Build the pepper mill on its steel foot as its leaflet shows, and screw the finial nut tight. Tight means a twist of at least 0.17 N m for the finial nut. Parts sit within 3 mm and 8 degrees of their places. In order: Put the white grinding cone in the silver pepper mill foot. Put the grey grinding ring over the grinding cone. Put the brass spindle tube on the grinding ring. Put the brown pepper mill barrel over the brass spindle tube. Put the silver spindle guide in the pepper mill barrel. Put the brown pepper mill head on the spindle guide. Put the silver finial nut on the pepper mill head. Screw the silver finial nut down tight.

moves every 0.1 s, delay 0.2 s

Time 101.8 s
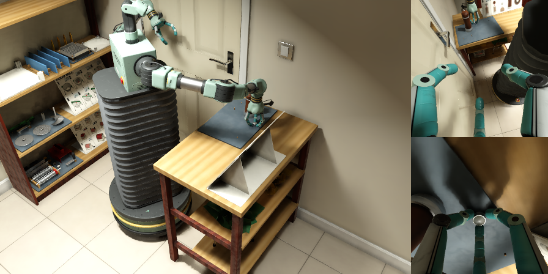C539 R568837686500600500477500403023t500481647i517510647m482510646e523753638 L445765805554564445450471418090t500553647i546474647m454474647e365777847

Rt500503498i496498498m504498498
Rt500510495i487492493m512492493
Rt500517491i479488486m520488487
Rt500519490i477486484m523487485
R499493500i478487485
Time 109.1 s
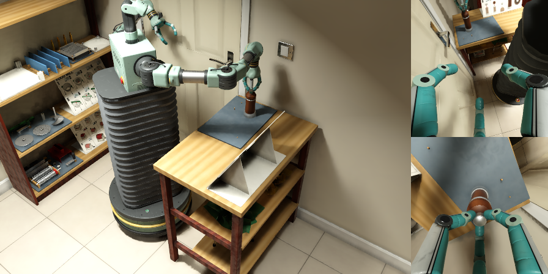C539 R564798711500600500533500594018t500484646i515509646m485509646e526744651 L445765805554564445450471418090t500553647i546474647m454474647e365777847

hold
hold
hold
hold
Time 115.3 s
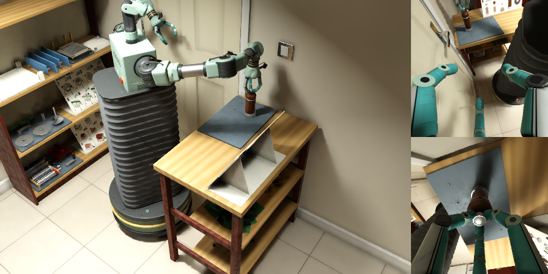C539 R564798711500600500491500400018t500483646i515508646m485509645e525730653 L445765805554564445450471418090t500553647i546474647m454474647e365777847

R499499498500571500500e502511501
R499499499500572500500
R499499499500572500500
R499499499500572500500
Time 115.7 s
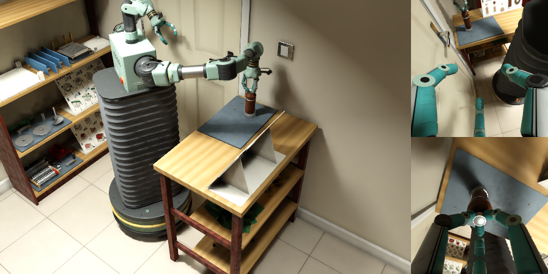C539 R564798711500600500421500439018t500483646i515508646m485509645e526733652 L445765805554564445450471418090t500553647i546474647m454474647e365777847

R499499499500571500500
R499499499499571500500
R499499499499571500500
R499499499500572500500
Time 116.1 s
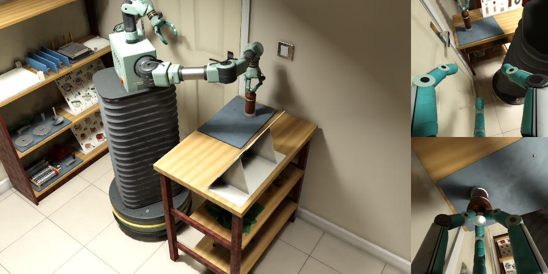C539 R564798711500600500402500517018t500483646i515508646m485509645e526736652 L445765805554564445450471418090t500553647i546474647m454474647e365777846

R499499499500572499500
R499499499500572499500
R499499499500571500500
R499499499500571500500
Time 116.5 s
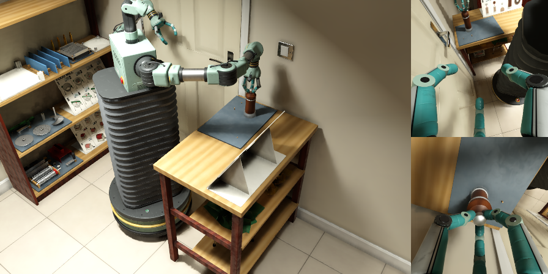C539 R564798711500600500447500585018t500483646i515508646m485509645e526739651 L445765805554564445450471418090t500553647i546474647m454474647e365777847

R499499498500571500500
R499499499500571500500
R499499499500565500500
R499499499500555500500
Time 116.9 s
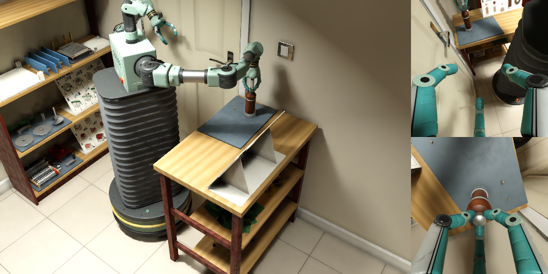C539 R564798711500600500535500593018t500483646i515508646m485509645e526743652 L445765805554564445450471418090t500553647i546474647m454474647e365777846

R499499499500538500500
R499499499500521500500
hold
hold
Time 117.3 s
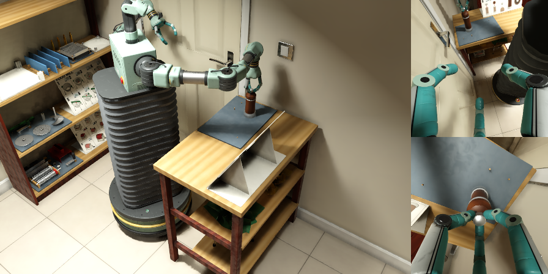C539 R564798711500600500571500571018t500483646i515508646m485509645e526745652 L445765805554564445450471418090t500553647i546474647m454474647e365777846

hold
hold
Rt500509496i488494494m510492494 L502498496498499501500
R499499499500499500500t500499500i499500500m501500500 L505497494496497503500
R499499499500496500500t500498500i501501500m499501500 L509496490494494505500
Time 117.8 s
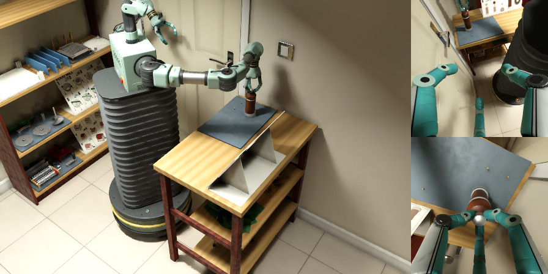C539 R564798711500600500571501570018t500483646i515508646m485509645e526746652 L445765805554564445450471418090t500553647i546474647m454474647e365777847

R499499498500490500500t500498500i502501500m498501500 L512496487492492507500
R499499498500475500500t500498500i502501500m498501500 L516496483489490509500
R500498498500458500500 L519496482487489510500
R500498499501443500500i502501500 L520496481486488511500
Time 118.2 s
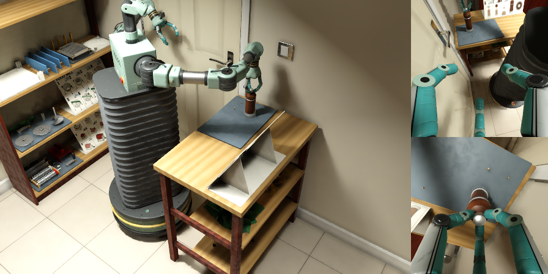C539 R564798711500600500566501575023t500480646i517510646m483510646e526745652 L448765802553563444458462418090t500553647i546474647m454474647e368774849

R500498499501435500500 L520497480485488511500
R499498499501431500500t500499500m499500500 L519498480485488512500
R499498499500430500500t500498500i501501500m499501500 L518500481485488512500
R499499499500429500500m498501500 L518501482485487512500
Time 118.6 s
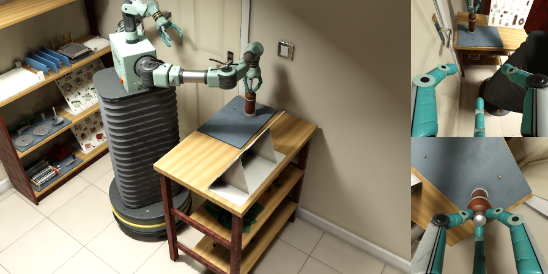C539 R564798711500600500498500600026t500479646i519511646m482511646e526741651 L456764795552561441478443421090t500553647i546474647m454474647e374771851

R499499499500429500500 L517502482485487512500
R499499499500429500500 L517503483486488512500
R499498499500429500500i501500500 L516505483486488512500
R499498499500428500500 L515506483486488513500
